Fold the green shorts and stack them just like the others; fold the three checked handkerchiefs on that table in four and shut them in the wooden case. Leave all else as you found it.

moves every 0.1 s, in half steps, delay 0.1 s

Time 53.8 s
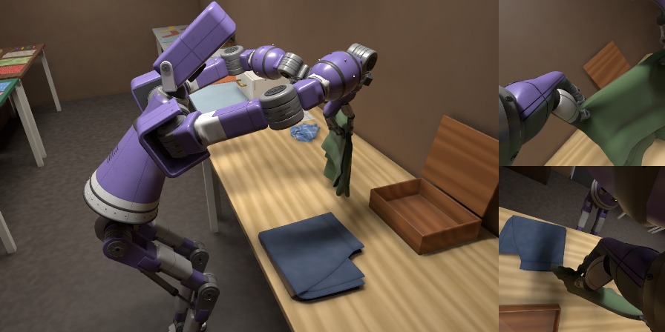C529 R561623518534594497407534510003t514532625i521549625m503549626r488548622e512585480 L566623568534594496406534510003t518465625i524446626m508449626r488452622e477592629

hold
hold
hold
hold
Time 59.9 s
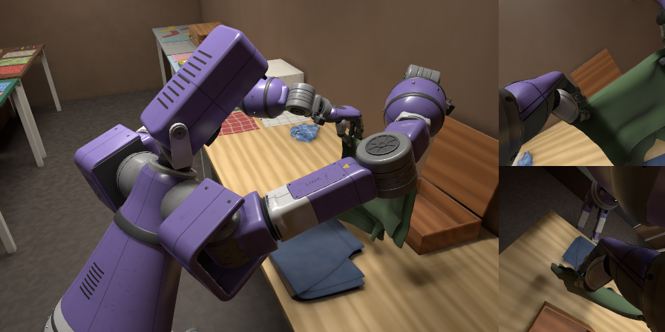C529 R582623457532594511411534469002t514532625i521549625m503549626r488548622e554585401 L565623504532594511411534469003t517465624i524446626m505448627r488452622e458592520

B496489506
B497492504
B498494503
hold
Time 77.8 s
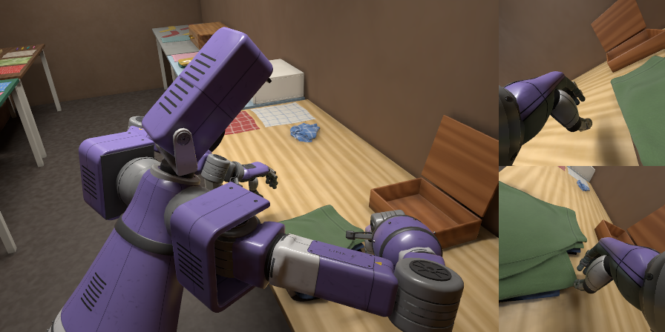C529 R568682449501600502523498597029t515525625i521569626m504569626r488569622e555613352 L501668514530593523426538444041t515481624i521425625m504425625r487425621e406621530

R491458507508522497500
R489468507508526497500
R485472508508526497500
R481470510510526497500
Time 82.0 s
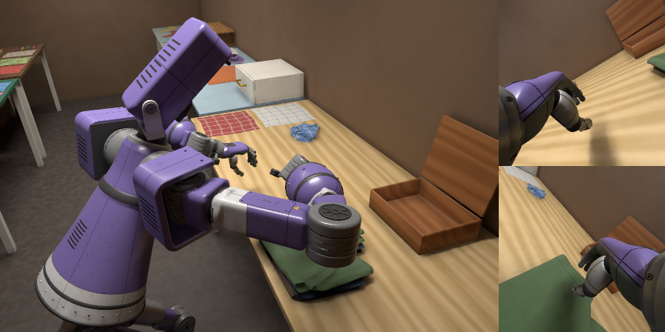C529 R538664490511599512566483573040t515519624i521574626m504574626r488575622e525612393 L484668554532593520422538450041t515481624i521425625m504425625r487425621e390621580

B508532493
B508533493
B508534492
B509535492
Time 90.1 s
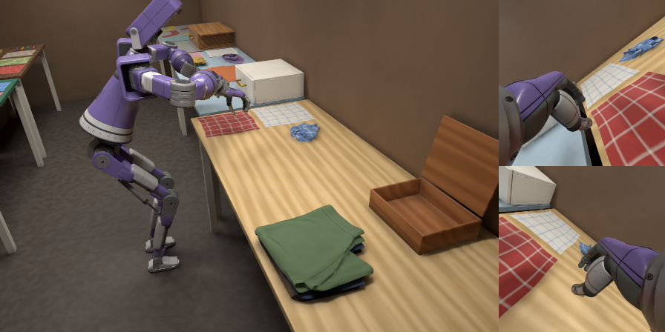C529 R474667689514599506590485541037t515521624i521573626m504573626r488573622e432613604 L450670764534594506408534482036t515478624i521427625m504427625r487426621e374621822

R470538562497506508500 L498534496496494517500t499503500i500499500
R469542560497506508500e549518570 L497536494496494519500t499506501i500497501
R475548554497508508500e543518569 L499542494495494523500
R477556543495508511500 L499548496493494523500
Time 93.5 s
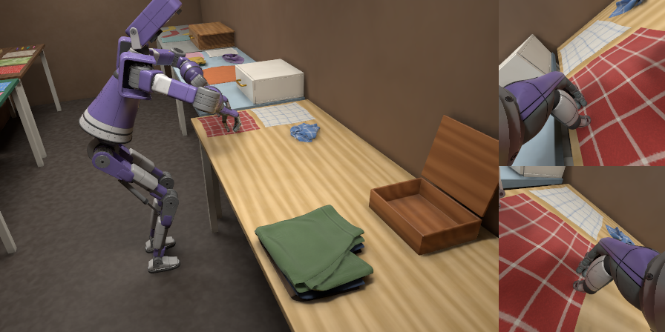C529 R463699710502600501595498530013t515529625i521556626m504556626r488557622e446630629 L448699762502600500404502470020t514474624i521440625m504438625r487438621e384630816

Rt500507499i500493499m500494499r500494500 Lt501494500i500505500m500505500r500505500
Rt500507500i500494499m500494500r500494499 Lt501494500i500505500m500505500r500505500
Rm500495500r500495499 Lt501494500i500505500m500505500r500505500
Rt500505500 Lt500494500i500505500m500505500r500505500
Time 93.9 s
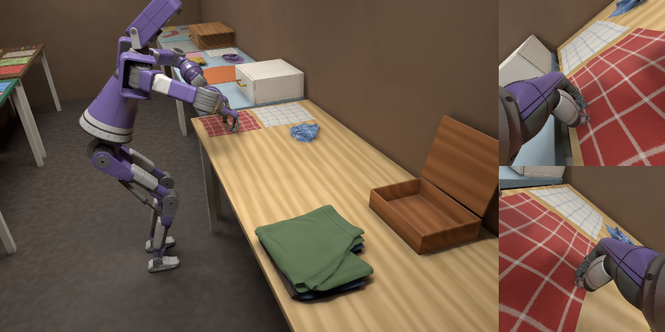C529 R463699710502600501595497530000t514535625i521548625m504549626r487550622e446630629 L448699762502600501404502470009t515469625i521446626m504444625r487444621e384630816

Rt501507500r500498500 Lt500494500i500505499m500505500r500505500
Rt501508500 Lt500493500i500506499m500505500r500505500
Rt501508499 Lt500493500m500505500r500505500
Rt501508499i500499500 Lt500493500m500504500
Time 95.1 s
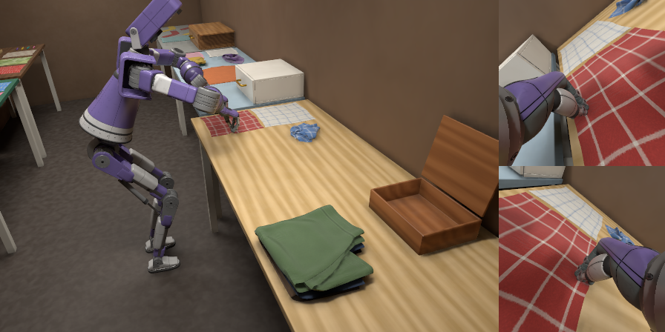C529 R463699710503600501595497530000t514546625i522550625m504547625r487547621e446630629 L448699762502600501404502470000t514455625i521450626m504454625r487453622e384630816

hold
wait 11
R500502498e502494502 L500504502
R500500498 L502500502
R502494500498500502500 L502496502
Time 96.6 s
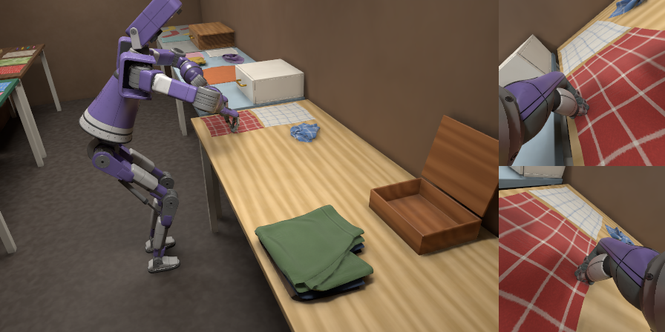C529 R463699710503600501595497530000t513546624i522549625m504547625r487547621e446630629 L448699762502600501405502470000t514455625i522450625m505454625r487453622e384630816

R502490500 L502492502
R502492500 L500492500
hold
hold
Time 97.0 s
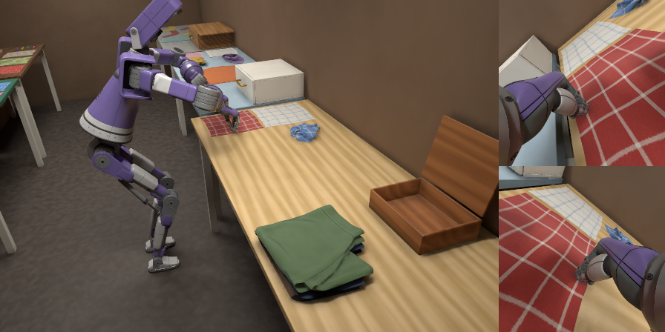C529 R464697709502600500595498530000t513546624i522549625m504547625r487547621e446629629 L448697762502600501405502470000t514455625i522450625m505454625r487453622e384629816

Rt502497500i499501500m500504500r500504500 Lt501502500i499499500m499496500r500496500
hold
hold
R504496501500500502500t501498500i500501500m500504501r500504501 L502496502498500502500t500502500i500499500m500496501r500496501
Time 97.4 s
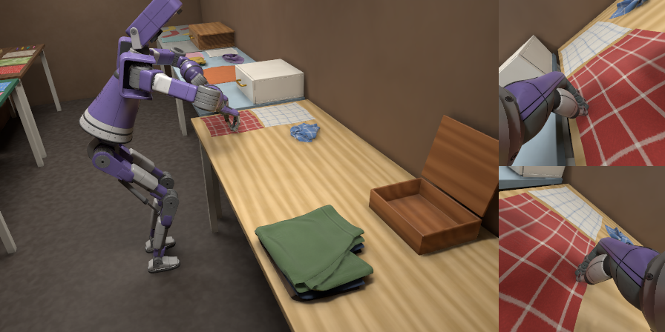C529 R464697709502600500595498530000t514542625i521552626m504550625r487550621e446629629 L448697762502600501405502470000t515457625i521448626m504451625r487449621e384629816

R506494503t501486502i501511502m500512502r500510501 L506492501t500514501i500489501m500485502r500490501
R510494503t501473501i501526501m499532503r500527501 L510494503t501528501i501474501m499473503r499472501
R511496505500500502500t501470500i500527500m500532500r500529500 L510498503500500502500t501532499i500472500m500473500r500471500
R513498504t500477498i499524498m501521498 L510498503i499483499m501483499r501479499
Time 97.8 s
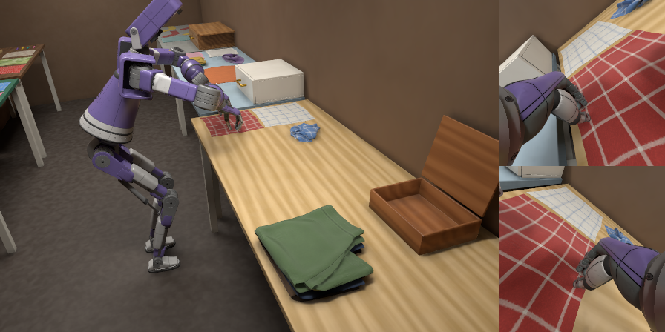C529 R466696710500600500595500530041t515519626i522573627m503577628r487574623e447628629 L450696763500600500405500470040t515481626i522426627m503426628r487425623e384628816

R513498504t500488498m501509497r500511499 L513498504i499488498m501487497r501489499
R511498505498500500500r500506499 L511498505m500493499r500494499
R511500505 L510500503
R510502503 L508502503
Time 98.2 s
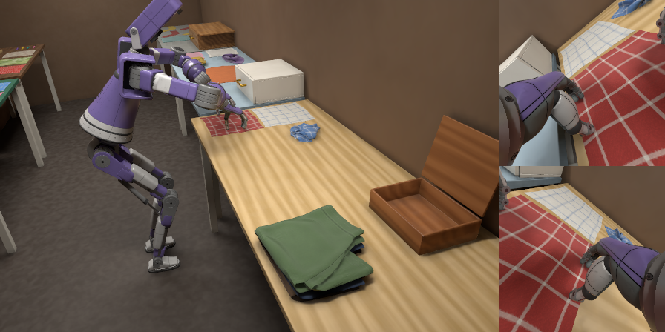C529 R468696711500600500595500530064t515508624i521586626m504586625r487586622e447627630 L453696764500600500404500470063t515492624i521414625m504414625r487414622e385628816

R506500501r500501500 L506500501m500499500
R502500500 L502500502
hold
hold
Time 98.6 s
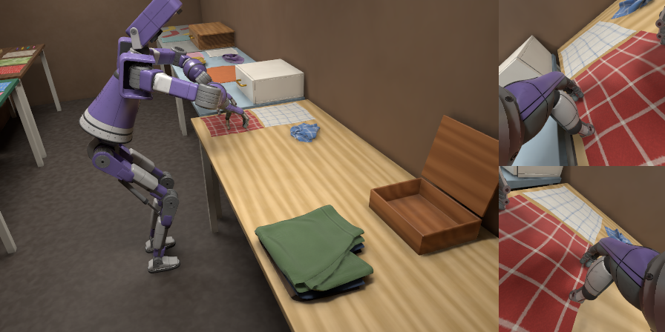C529 R469696711500600500595500530064t515507624i521587626m504586625r487587622e447627630 L453696764500600500405500470064t515493624i521414625m504414625r487413621e386628816

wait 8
R500504500 L500504500
R500508500 L500508498e504496499
R500512500 L498512498
R500512500 L500512500
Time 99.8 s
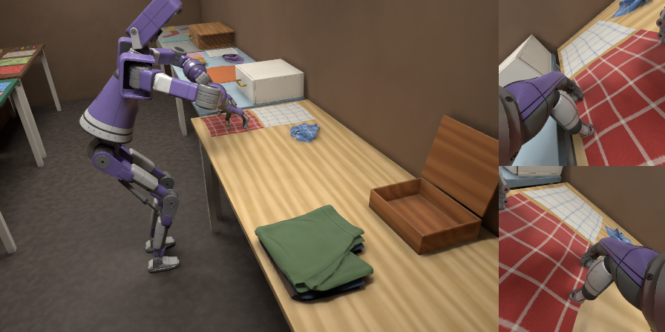C529 R469697711500600500595500530065t515507624i521587626m504586625r487587622e447628631 L453697764500600500405500470064t515493624i521414625m504414625r487413621e386628815

R500510502 L498512500
R500508502 L498508500
R500506500 L498506498
hold
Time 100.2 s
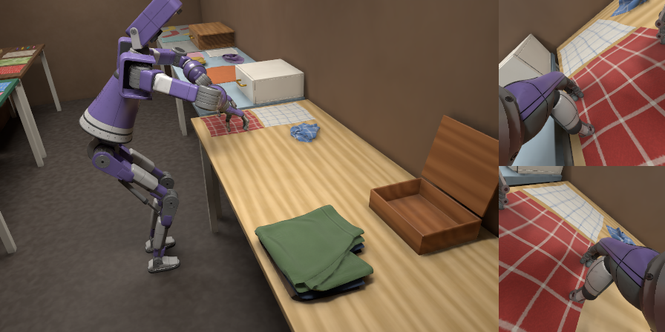C529 R469699711500600500595500530064t515507624i521586626m504586625r487587622e447629631 L453699764501600500405501470064t515493624i521414625m504413625r487413621e386629815

Rm500500501
hold
Rt500503500i501498500m500498501r500497500 Lt500496500i500503500m500503500r500503500
Rt500506500i500492500m500495500r500495500 Lt500494500i500505500m500508500r500505500
Ri500490500r500495500 Li500505500m500510500r500505500
Rt500505500i500495500m500495500r500495500 Lt500495500i500505500m500505500r500505500
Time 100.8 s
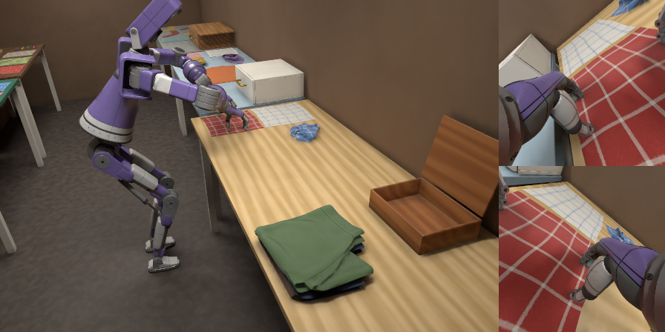C529 R469699711500600500595500530058t515510624i521582626m504584625r487583622e447629631 L453699764501600500405501470058t515490624i521417625m504417625r487417621e386629815

Rt500505500i500496500m500495500r500495500 Lt500495500i500505500m500504500r500505500
Rm500495500 Lt500495500i500505500r500505500
Rt500504500r500497500 Lr500503500
Rm500499500r500495500 Li500501500r500505500
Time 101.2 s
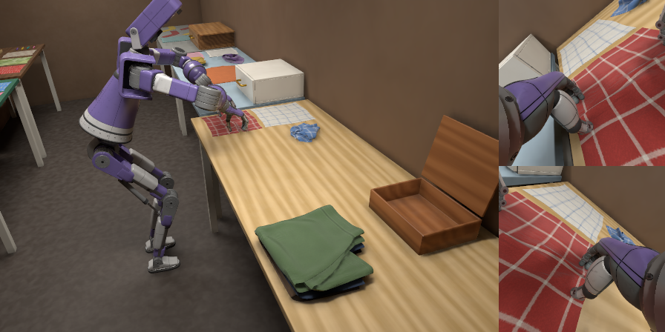C529 R469699711500600500595500530049t515514624i521578626m504578625r487578622e447629631 L453699764501600500405501470049t515486624i521421625m504423625r487423621e386629815

Rt500507500i500495500m500499500r500495500 Lt501493500i500504500m500502500
Rt501510499i500493499m500498500r500495500 Lt501490499i500506500m500503500r500504500
Rt501510499i500493499m500497500 Lt501490499
Ri500494499m500496500r500496500 L500506502t500492499i500506499m500503500r500503500
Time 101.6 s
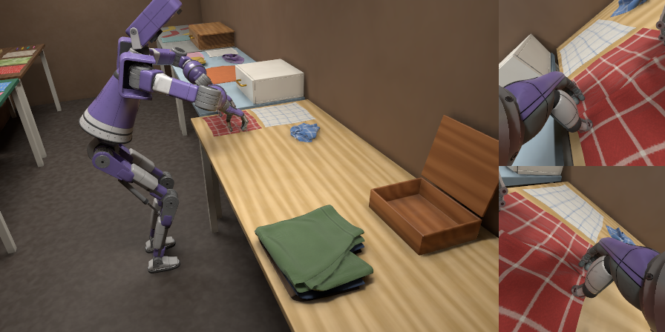C529 R469699711500600500595500530039t515521624i521573625m504576625r487572622e447629631 L453699764501600500405501470039t516479624i521425625m504425625r487427621e386629815

Rt500502500i500497500r500496500 Lt500497500m500503500r500504500
Rm500497500r500496500 Lt499500500i500503500r500504500
Rt499499500r500497500 Lt500502501r500503500
Rr500498500 Lm500501501r500502500
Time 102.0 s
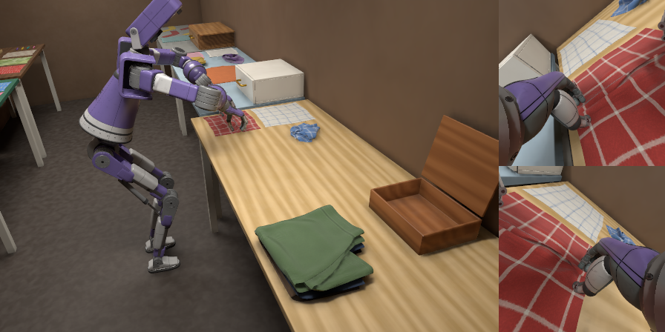C529 R469699711500600500595500530031t516525624i521570625m504572625r487567622e447629631 L453699764501600500405501470031t516475623i521429625m504428625r487432621e386629815

Rt499498500r500498500 Lt500502501r500502500
Lm500502500r500502500
Rt500498501 Lr500502500
Rt500500501i500499500m500499500 Lt499500500i500501500m500502500
Rt500504500i500497500m500498500 Lt500496499i500504500m500503500r500501500
Rt501508499i500495500m500497500 Lt500493498i500506499
Rt501508498i500495499m500497499r500499500 Lm500503499r500501500
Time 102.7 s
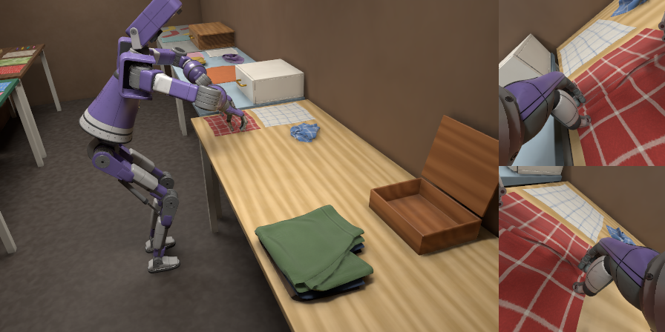C529 R469699711500600500595500530029t515525624i521568625m504570625r487565622e447629631 L453699764501600500405501470027t515473623i521431625m504432625r487435621e386629815

Rt501507498i500495499m500497499r500498500 Lt500495499i500504499m500503499r500502500
Rt500505499i500496499m500497500r500497500 Lt500497500m500502500
Ri500497500 Li500502500
Lt500498500m500501500r500501500
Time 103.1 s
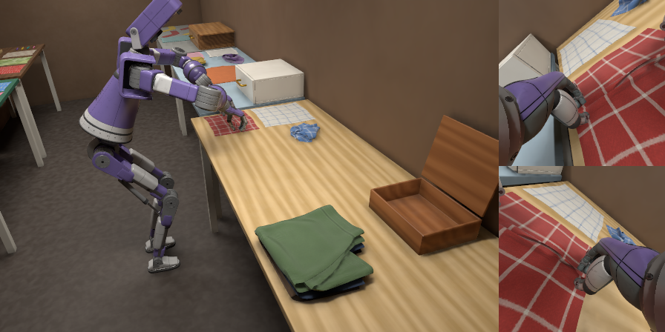C529 R469699711500600500595500530016t516534622i521563624m504566624r487563622e447629631 L453699764501600500405501470017t516467622i521436624m504435624r487437621e386629815

Rt499496502i500500501m500498501r500496500 Lt500498500i500502500m500502500r500502500
Rt499498502i500499501m500497501r500495500 Lt500498500i500502500
Rm500497501r500495500 Lt500498500i500502500m500502500r500502500
Rt500502501i500498501m500496501r500495500 Lt500498499i500502500r500502500
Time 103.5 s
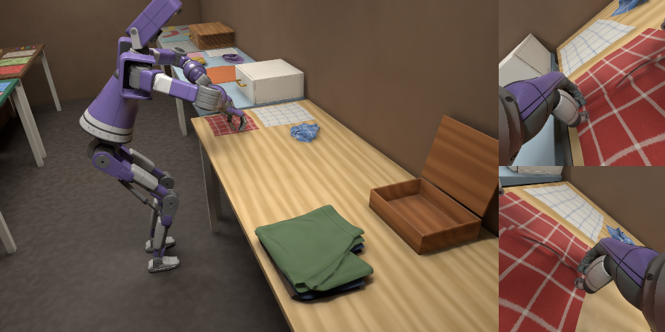C529 R469699711500600500595500530015t515533624i521561625m504563625r487559622e447629631 L453699764501600500405501470013t516465622i521438624m504437624r487439621e386629815

Rt500503500i500496500m500495500r500495500 Lt500498499i500502500m500502500
Rt500503500i500496500m500495500r500495500 Lt500498500i500502500r500502500
Rt500504500i500495500m500495500r500495500
Ri500496500m500495500r500495500 Lt500499500m500501500
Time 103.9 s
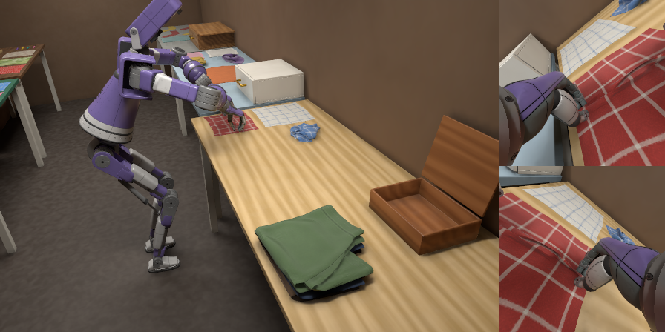C529 R469699711500600500595500530008t515535624i521558625m504558625r487553622e447629631 L453699764501600500405501470008t516463622i521440624m504439624r487441621e386629815

Rt500504500i500495500m500495500r500495500 Lt500498500i500502500m500501500r500501500
Rt500505500i500495500m500495500 Lm500502500r500501500
Ri500494500m500495500
Rt500506500i500493499m500494500 Lt500498499i500502500r500502500
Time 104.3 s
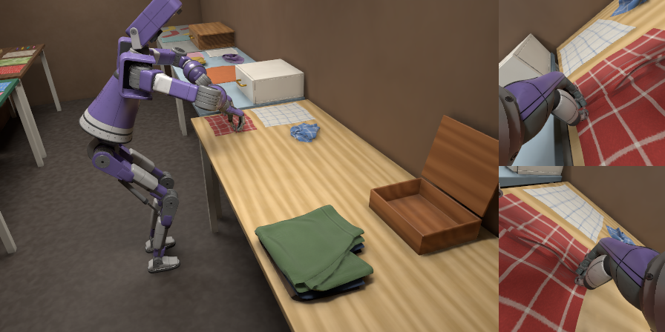C529 R469699711500600500595500530001t515537625i521554626m504552626r487547622e447629631 L453699764501600500405501470005t516461622i521442624m504440624r487442621e386629815

Rt500505499i500496499m500498499 Lm500501500
Rt501511497i499493498m500497498 Lt500498500
Rt501516495i499490497m500495498
Lm500501500
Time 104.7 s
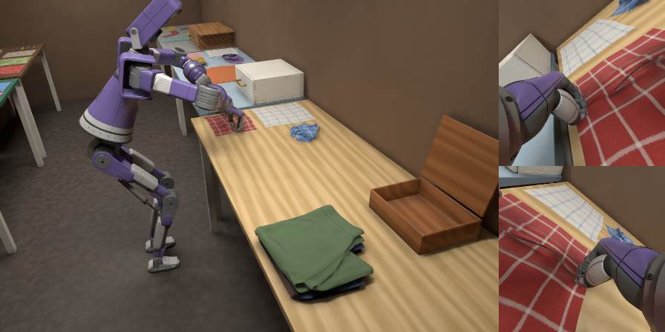C529 R469699712500600500595500530000t515538626i521552626m504551626r487547622e447629631 L453699764501600500405501470002t516459622i521443624m504441624r487444621e386629815

Rm501495498 Lt500499500i500501500m500502500r500501500
Li500502500
Rt502519493i499490496m501494497 Lt500495498i500504499m500502500r500502500
Rt503529488i498484493m501491495 Lt501486494i500509497m500505499
Rt504537482i497479490m501489494 Lt502478489i499513494m500507497
Lt502478489i499514494r500501500
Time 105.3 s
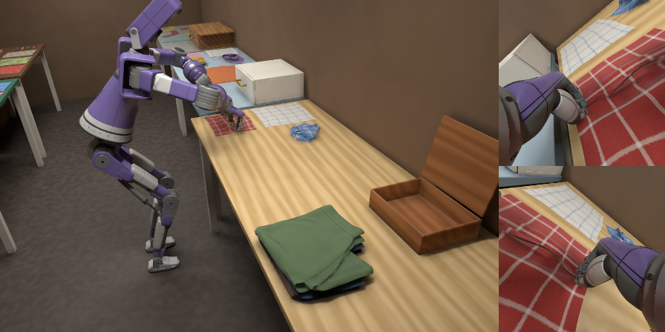C529 R469699712500600500595500530000t515537626i522550626m505551626r487547622e447629631 L453699764501600500405501470000t516458622i521444624m504445624r487446621e386629815

Lt502478489m501506497
Rt504537482m499488494 Lt503478489i500515494r500501500
Lr500501500
Lt503477489m500506498
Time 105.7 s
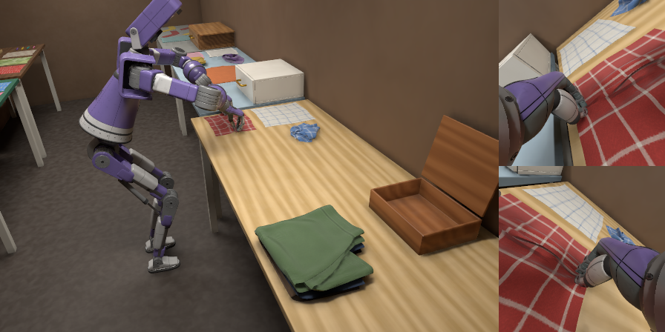C529 R469699711500600500595500530000t515539625i522551626m503549626r487547622e447629631 L453699764500600500405500470000t516457621i520444624m505446623r487447621e386629815

Li500516494r500501500
Rt504536482
Lt502476488i499517493m500506497r500502500
R500502498 L500502500t502476488m500505498
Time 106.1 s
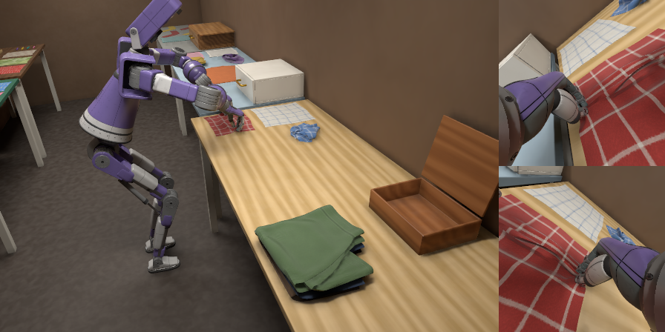C529 R469699711500600500595500530000t515539625i522552626m502547625r487547622e447629631 L453699764501600500405501470000t517457622i522444625m504449623r487448621e386629815

R500498498 L500496500
R502488500e502490500 L500486500i501518493
R500478500e504482498 L500478500
R500472500e503482496 L498474500t503476488m501505498r500501500
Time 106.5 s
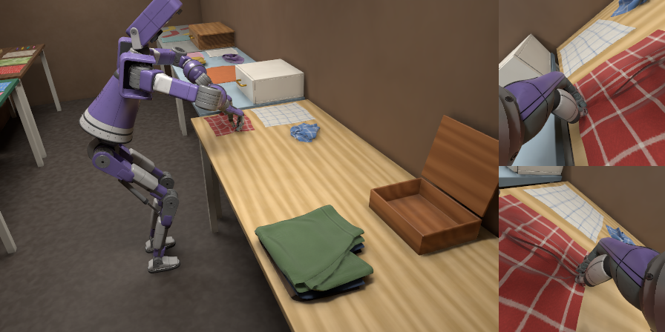C529 R469697711500600500595500530000t515540625i522552626m502546624r487547622e447627631 L453697764500600500405500470000t517456622i523444625m504449623r487449621e386628816

R500472500e501484496 L500472500t502477488m501505498
R500476500 L502476500
R500484500 L500484500m500506497r500501500
R500492500 L500490500
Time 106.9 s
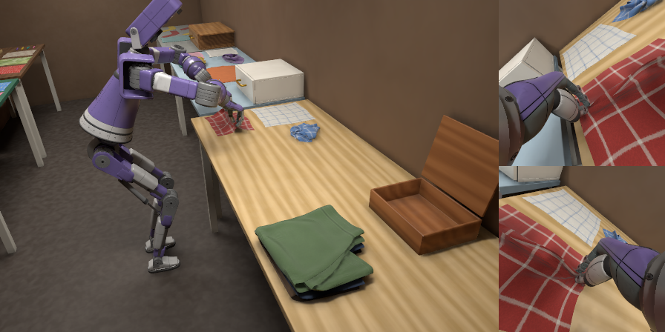C529 R469691711500600500596500530000t515540625i522552626m502546624r487547622e448624630 L453692764500600500405500470000t518454621i526445625m505448624r487450621e386625816

hold
L500500500
hold
hold
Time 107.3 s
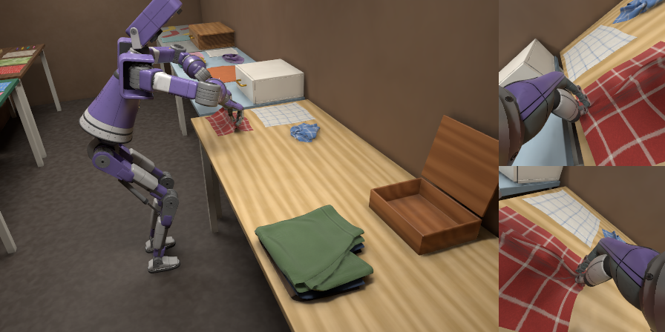C529 R469691711500600500595500530000t515540625i522552626m502546624r487547622e448624630 L453691764500600500405500470000t517454621i526445625m504449624r487451621e386625816

R500496500 L500498500
R502486502502500498500 L502486500
R504472501 L504472501500500498500
R506456501501500496500 L506456503501500494500
R508442501501500494500 L506442503503500492500
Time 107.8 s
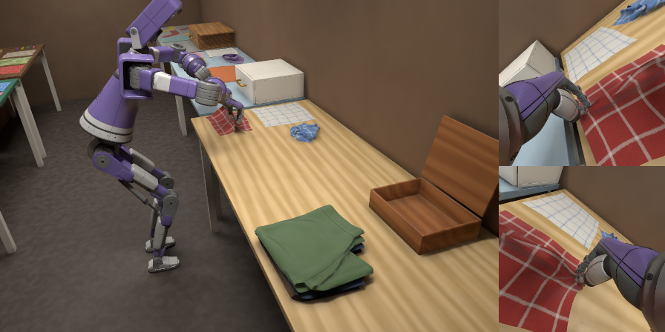C529 R470686712501600501595499530000t515540625i522552626m502546624r487547622e448622629 L454686764501600500405501470000t517454621i526445625m504449624r487451621e385623817

R508436503501500494500e503466496 L508436503503500494500e499468506
R508436503501500494500e504464498 L508436503501500494500e499466504
R510438503503500492500e501468496 L508438503501500494500e498468502
R508438503503500492500 L508438503503500494500
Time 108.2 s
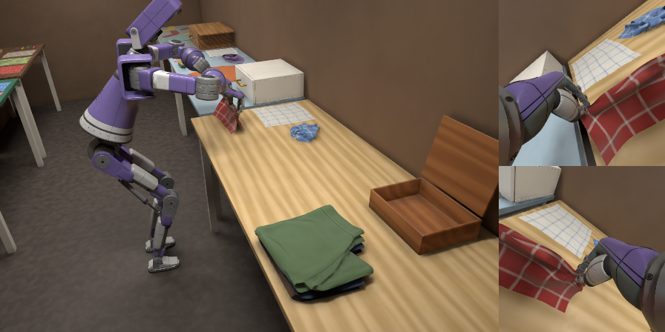C529 R472672712506600502595493530000t515540625i522552626m502546624r487547622e448615628 L456673765507600502405507470000t517454621i526445625m504449624r487451621e385616818

R508438503501500494500 L510436503503500494500
R508440503501500494500 L508440503501500494500
R508450501 L506450503501500494500
R504466501501500496500 L504466501
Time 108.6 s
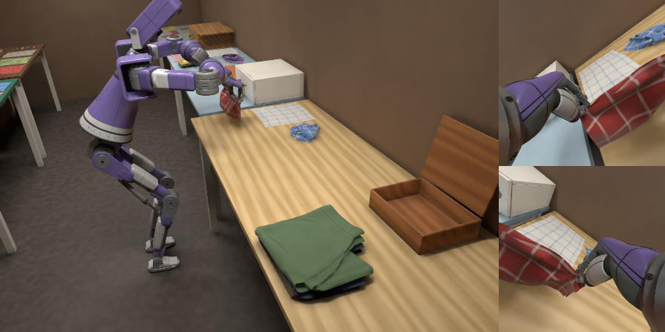C529 R474659713512599504595488530000t515540625i522552626m502546624r487547622e448610627 L458659765512599503405513471000t517454621i526445625m504449624r487451621e384611819

R504482501 L504482499
R502494500
R500500500 L500500500
hold
